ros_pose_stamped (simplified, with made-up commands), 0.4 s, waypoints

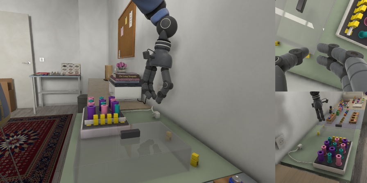R 790 -242 181, -19 -3 -98, -31 95 3, 17, tips 0 -39 175, 15 0 171, -15 0 170. Base. Camera 556 -750 301, 32 93 -18, 95 -32 4
pose: {position: {x: 0.7899, y: -0.2420, z: 0.1813}, orientation: {x: 0.159, y: -0.983, z: -0.001, w: 0.095}}
gripper: {position: 0.0167}
thumb: {thumb_x: 0.0000, thumb_y: -0.0394, thumb_z: 0.1754}
index: {index_x: 0.0152, index_y: -0.0003, index_z: 0.1706}
middle: {middle_x: -0.0152, middle_y: -0.0001, middle_z: 0.1700}
base: {forward: 0.0000, left: 0.0000, turn_left: 0.000}

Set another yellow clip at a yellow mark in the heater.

pose: {position: {x: 0.8343, y: -0.2522, z: 0.1390}, orientation: {x: -0.066, y: -0.991, z: 0.026, w: 0.110}}
gripper: {position: 0.0169}
thumb: {thumb_x: 0.0000, thumb_y: -0.0393, thumb_z: 0.1755}
index: {index_x: 0.0152, index_y: -0.0004, index_z: 0.1705}
middle: {middle_x: -0.0152, middle_y: 0.0002, middle_z: 0.1702}
